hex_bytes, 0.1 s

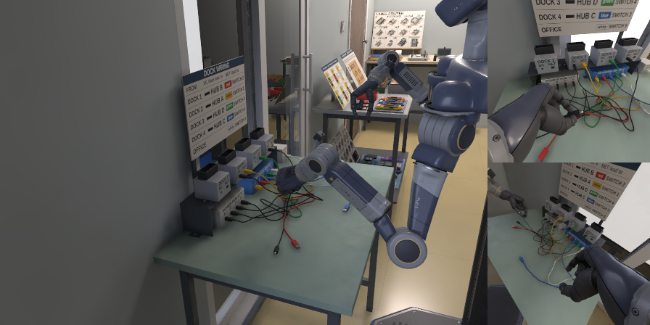R 436 440 1498, -1 93 -38, -100 0 1, 15, tips 15 26 124, 16 68 125, 7 44 74, -10 41 66, -21 39 60. L 126 563 1136, 20 82 54, 94 0 -35, 0, tips 16 -36 124, 16 -57 125, 7 -45 63, -10 -43 56, -22 -42 51. Base. Camera 714, -2 38 92, 100 6 0

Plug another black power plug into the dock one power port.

800800800800800800D7B8008008008008008008008008008008008008008008007E77737F58BF7F66D8FE78077DF7ED8068237EB800800800800800800800800800800800800
